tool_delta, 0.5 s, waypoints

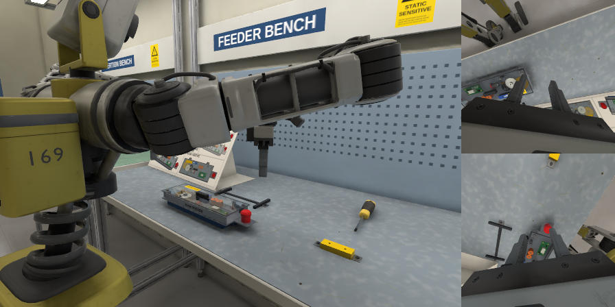R 88 177 663, 0 100 0, -16 0 -99, 45. L -266 178 863, 0 100 0, -30 0 95, 45. Base. Camera 343, 0 20 98, 100 0 0

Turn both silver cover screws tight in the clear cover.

done
